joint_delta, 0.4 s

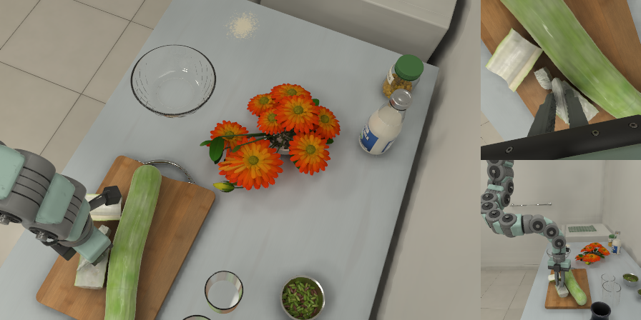R joints 8 -4 29 28 56 -30 -66, 389 -151 875, 0 0 -100, 97 -26 0, 19. Torso joints 522. Camera 698 -276 1792, -12 41 -90, 92 38 5

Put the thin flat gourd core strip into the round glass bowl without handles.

R537504507512519489507495
